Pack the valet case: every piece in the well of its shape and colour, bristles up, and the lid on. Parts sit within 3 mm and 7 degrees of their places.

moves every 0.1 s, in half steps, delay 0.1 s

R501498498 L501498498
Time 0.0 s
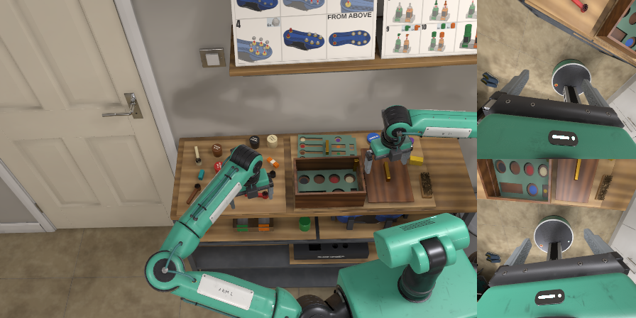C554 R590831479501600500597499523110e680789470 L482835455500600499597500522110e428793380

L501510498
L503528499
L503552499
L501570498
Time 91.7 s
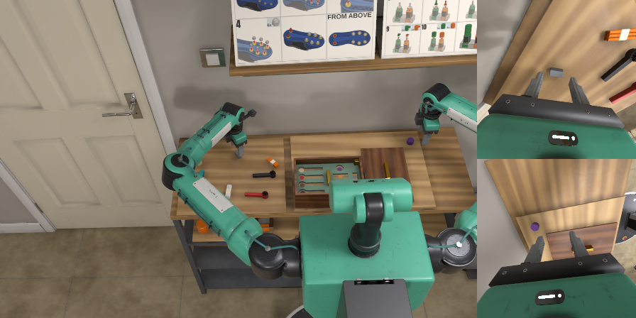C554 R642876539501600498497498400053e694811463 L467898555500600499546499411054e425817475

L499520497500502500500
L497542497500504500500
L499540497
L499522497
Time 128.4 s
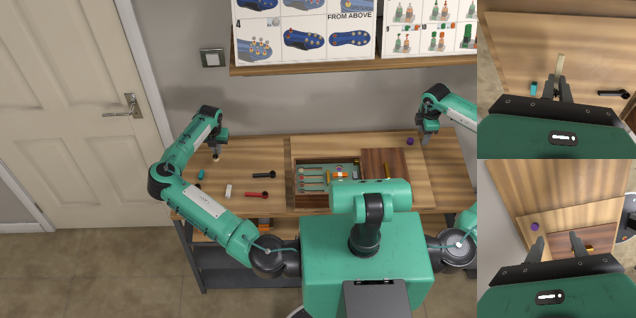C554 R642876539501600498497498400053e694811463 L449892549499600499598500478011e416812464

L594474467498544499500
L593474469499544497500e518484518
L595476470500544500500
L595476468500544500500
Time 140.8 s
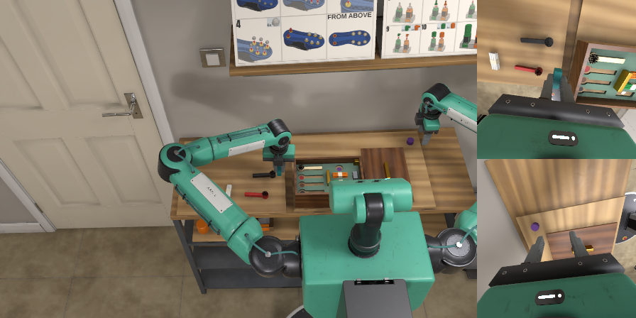C554 R642876539501600498497498400053e694811464 L509878513500600499599500488015e426801472

L605492472500498500500
L605496472500496500500e582488553
L605498472501496498500e586488548
L603498471501496498500e592490544
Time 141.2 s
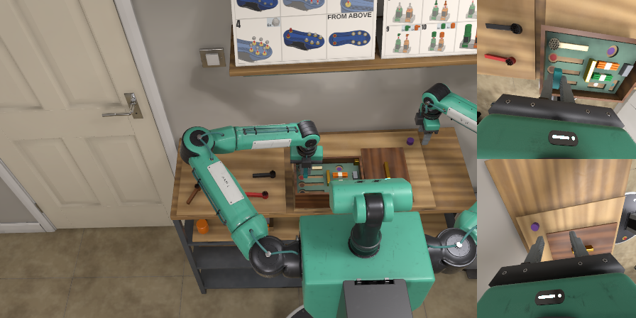C554 R642876539501600498497498400053e694811463 L533876507499600499600501491015e443798484

L602498473e596492540
L603498471500498500500
L602500473501496498500
L598502473
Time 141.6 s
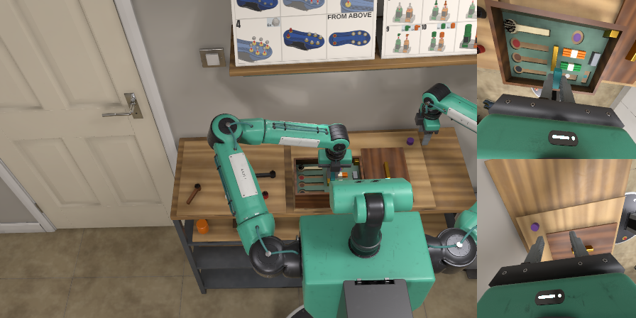C554 R642876539501600498497498400053e694811463 L556876501499600499600501493015e464795493

L588506476501498498500e590504518
L566506482
L543504485500498500500
L518502492
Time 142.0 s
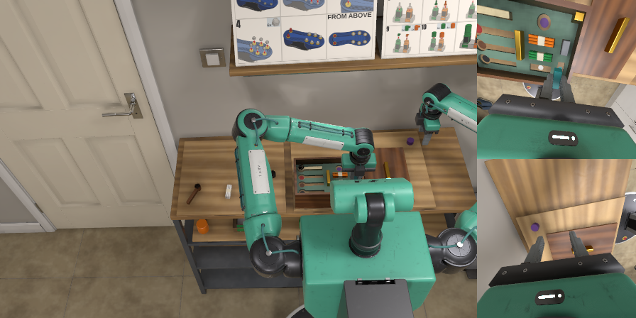C554 R642876539501600498497499400053e694811464 L574878497500600499600500495015e483796497

hold
L498498499501500498500
hold
hold
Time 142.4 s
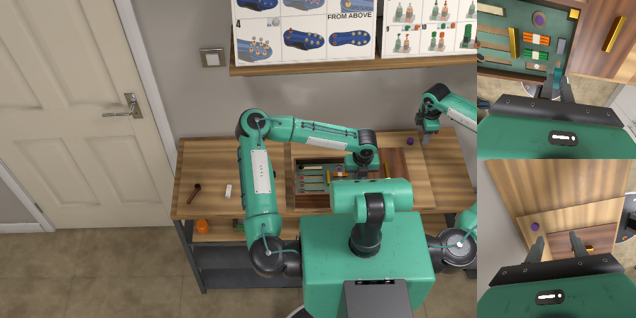C554 R642876539501600498497499400053e694811464 L576878496500600499600500496015e486796498

hold
L497498497
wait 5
L496498498
hold
L496498498
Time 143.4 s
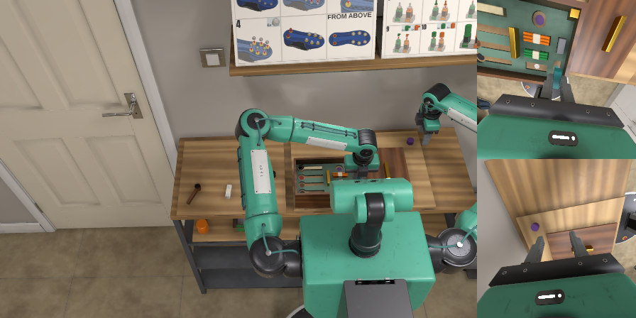C554 R642876539501600498497498400053e694811463 L576878496500600499600500496015e486796498

hold
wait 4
L496524498
L496546498498500499500
L497544497487500499500
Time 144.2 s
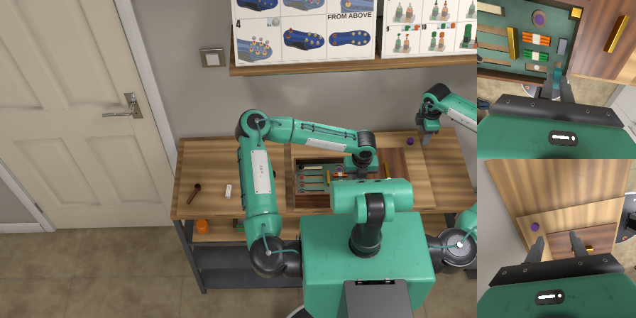C554 R642876539501600499497499400053e694811464 L575882496500600499600500496015e486797498

L500530496480500501500
L502520496487500501500
L499516497
L497508501
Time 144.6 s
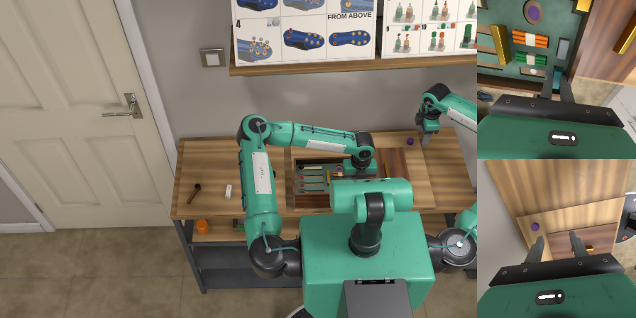C554 R642876539501600498497498400053e694811464 L576889496500599488600500496015e486805500

L498502504
L499502502507500499500e507492499
L499502497512500498500
L498502495513500499500
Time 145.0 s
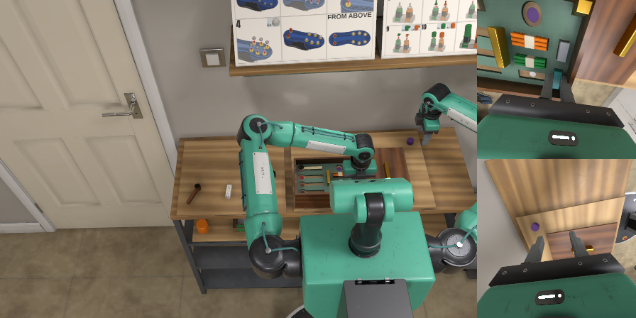C554 R642876539501600498497498400053e694811463 L576890497500600492600500496015e487805500

L497504497513500501500
hold
L499498497503500499500
hold
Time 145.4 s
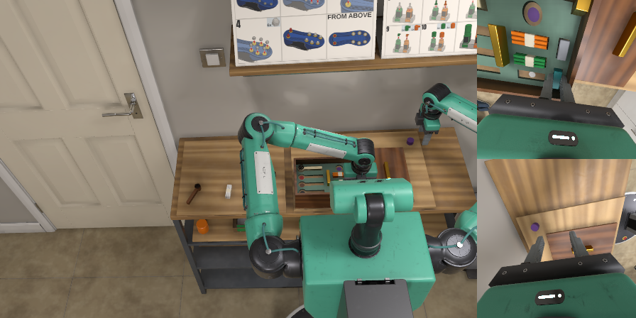C554 R642876539501600498497499400053e694811463 L576891496500600499600500496015e488803499

hold
L496500498
L496500498500500500510
L496498498500500500504
hold
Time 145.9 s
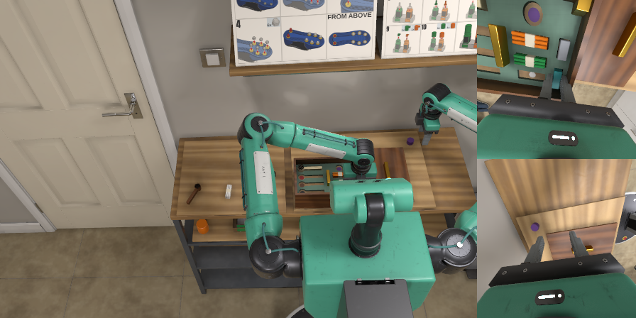C554 R642876539501600498497499400053e694811464 L575891496500600499600500496023e487803499

hold
hold
hold
hold
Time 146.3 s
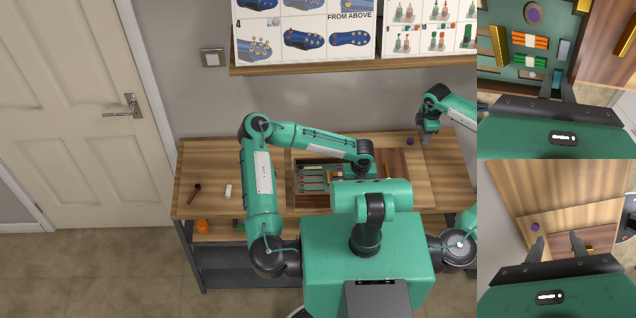C554 R642876539501600498496498400053e694811463 L575891496500600499600500496019e487803499

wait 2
L499486497
L499472497
L499460497
L494454498
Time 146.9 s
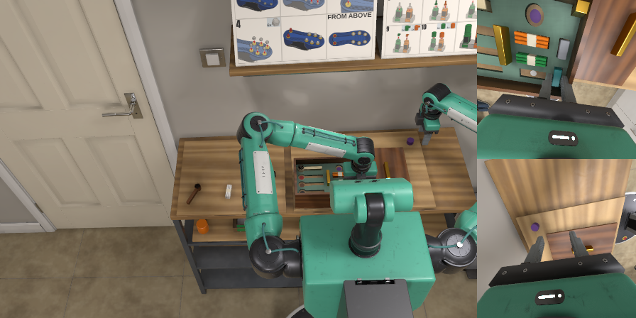C554 R642876539501600498497498400053e694811463 L575888496500600499600500496019e487802499

L480458501
L462468504500502500521e463480491
L434480507e440486488
L414494508500502500500e419498486
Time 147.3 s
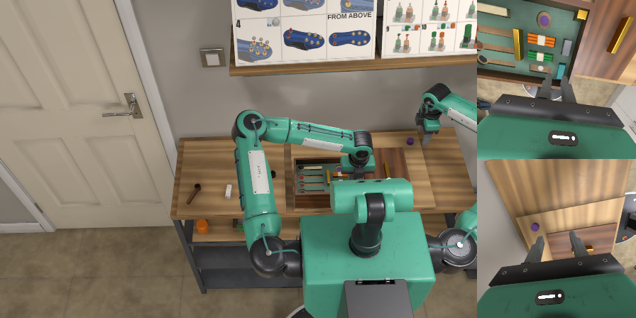C554 R642876539501600498497498400053e694811463 L571879497500600499600500495022e481797497

L401500509e409502480
L396498511500502500500e403504473
L394498510500504500500e403506467
L396500511499504502500e405508463
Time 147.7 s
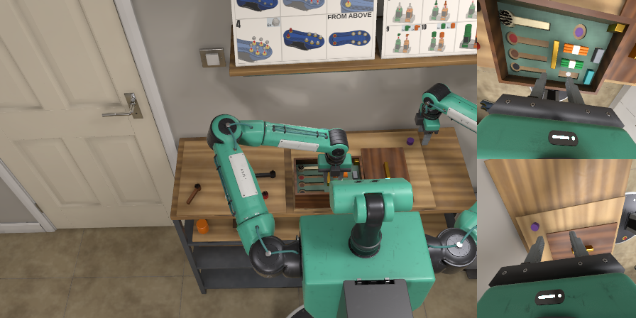C554 R642876539501600498497498400053e694811464 L550879499500600499600499494040e461796492

L396500511e407510457
L394500510499502502500e410512452
L394500510500504500500e413510444
L396500511
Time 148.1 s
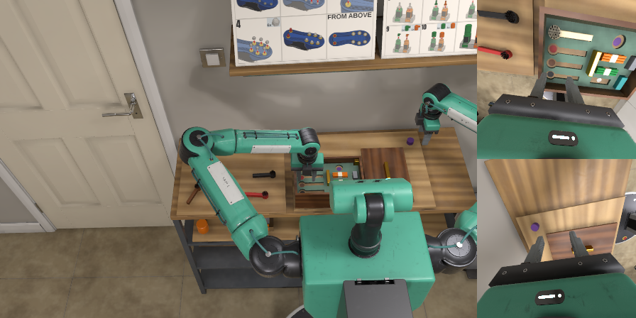C554 R642876539501600498497498400053e694811463 L527879502500600499600500491040e439798482

L398508512500502500500
L396516511499504502500
L398526510e440526445
L403532510502502501500e444524442
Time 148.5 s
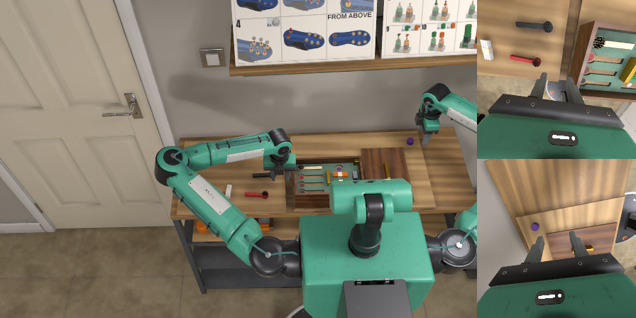C554 R642876539501600498497499400053e694811463 L504881505500600499599500488040e421802468

L403534510502502501500e453530446
L402534512e454530444
L402534512500502500500e461526447
L403532510500504500500e467526450
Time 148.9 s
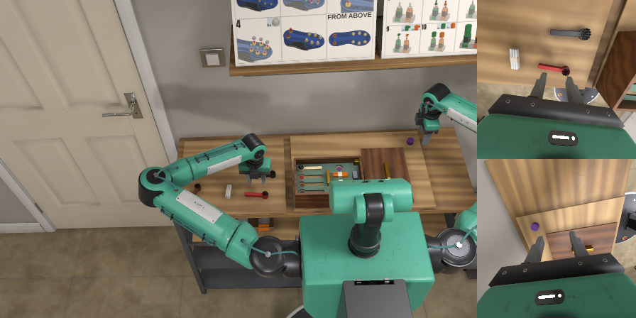C554 R642876539501600498497499400053e694811463 L482889508500600499599500487040e409809454

L407532509e474522457
L418528510501502503500
L437520506
L460512503
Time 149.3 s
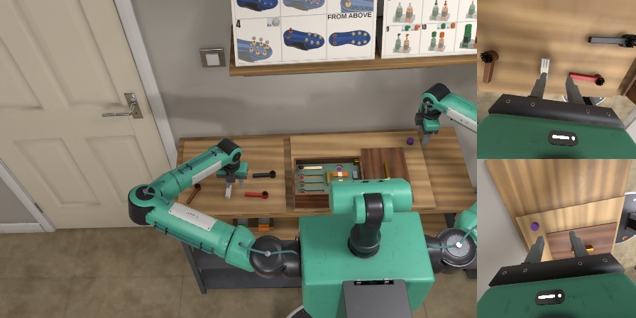C554 R642876539501600498497498400053e694811464 L460897511500600499599500484040e402814442

L480504501
hold
hold
hold
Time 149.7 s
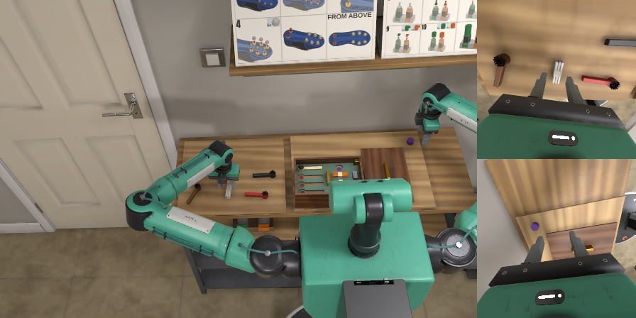C554 R642876539501600498497499400053e694811464 L456898511500600499599500484040e401815440

hold
hold
L503498499
L505498498
hold
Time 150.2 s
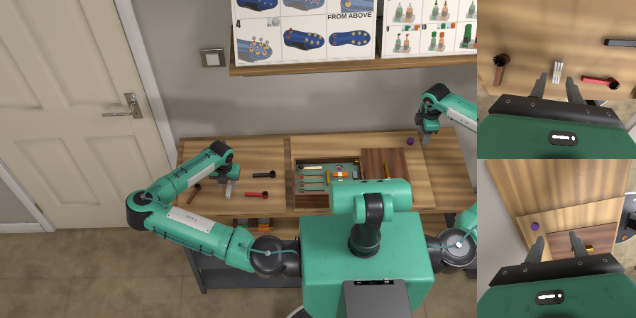C554 R642876539501600498497499400053e694811464 L456898511499600499599500484040e401815441

L501498498
hold
L499502497
L501516498
L501528498500498500500
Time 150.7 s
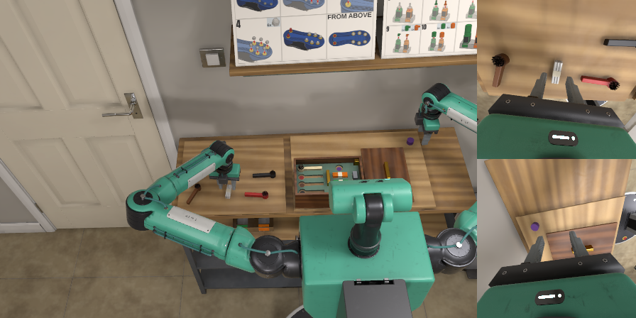C554 R642876539501600498497499400053e694811464 L456899511500600499599500484040e401815441

L501526498
L501518498
L501508498
hold
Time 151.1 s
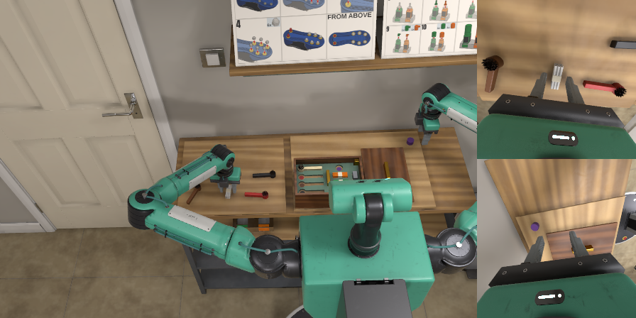C554 R642876539501600498497498400053e694811464 L456904511500600499599500485040e402817442

hold
L501498498500500500468
hold
hold
